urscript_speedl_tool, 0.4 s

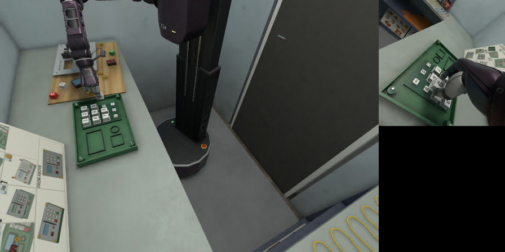R -358 548 619, 0 100 0, 39 0 -92, 11, tips 13 23 104, 12 55 105, 6 37 53, -8 34 48, -18 34 44. Base. Camera 1501, 5 77 64, 100 -7 0

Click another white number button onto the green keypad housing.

speedl(in_tool([-0.002, 0.009, 0.089, -0.01, 0.00, -0.01]), a=5)
rq_move(255)
set_thumb([0.000, 0.000, 0.000])
set_index([0.000, 0.000, 0.000])
set_middle([0.000, 0.000, 0.000])
set_ring([0.000, 0.000, 0.000])
set_little([0.000, 0.000, 0.000])
set_base([0.000, 0.000, 0.000])
